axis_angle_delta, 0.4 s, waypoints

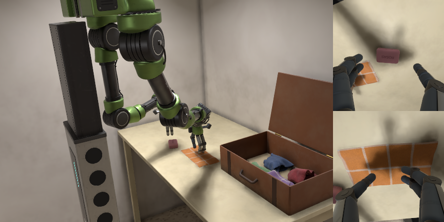R 490 190 49, 0 -1 -100, -4 -100 1, 56, tips 0 -37 146, 12 36 147, -12 35 147. L 427 401 111, 0 0 -100, 40 92 0, 112, tips 0 65 145, 12 -64 147, -12 -64 147. Base. Camera -308 -1254 815, 38 87 -31, 90 -43 -9

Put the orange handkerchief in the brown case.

right position: 0.4 0.1 -3.2; rotation: 0.54 -0.15 -0.83 0.8; gripper: 5.6; thumb: 0.0 0.0 0.0; index: 0.0 0.0 0.0; middle: 0.0 0.0 0.0
left position: 0.0 0.0 0.0; thumb: 0.0 0.0 0.0; index: 0.0 0.0 0.0; middle: 0.0 -0.1 0.0
